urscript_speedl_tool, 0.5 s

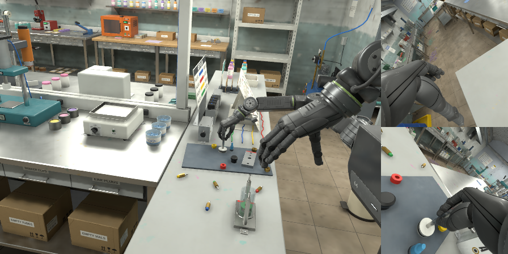R 194 638 1304, -16 99 -5, -93 -17 -31, 2, tips 13 32 105, 20 46 106, 5 47 106, -8 33 51, -17 33 47. L 191 263 467, 0 100 0, 100 0 -3, 81, tips 13 10 103, 18 -89 104, 3 -90 105, -11 -90 102, -24 -88 86. Base. Camera 719, 2 41 91, 100 -5 0

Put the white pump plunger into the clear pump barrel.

speedl(in_tool([0.068, 0.049, -0.054, 0.00, -0.01, 0.06]), a=5) # right
rq_move(255) # right
set_thumb([0.000, 0.000, 0.000]) # right
set_index([0.000, 0.000, 0.000]) # right
set_middle([0.000, 0.000, 0.000]) # right
set_ring([0.000, 0.000, 0.000]) # right
set_little([0.000, 0.000, 0.000]) # right
speedl(in_tool([0.001, 0.000, 0.000, 0.00, 0.00, 0.00]), a=5) # left
rq_move(0) # left
set_thumb([0.000, 0.000, 0.000]) # left
set_index([0.000, 0.000, 0.000]) # left
set_middle([0.000, 0.000, 0.000]) # left
set_ring([0.000, 0.000, 0.000]) # left
set_little([0.000, 0.000, 0.000]) # left
set_base([0.000, 0.000, 0.000])
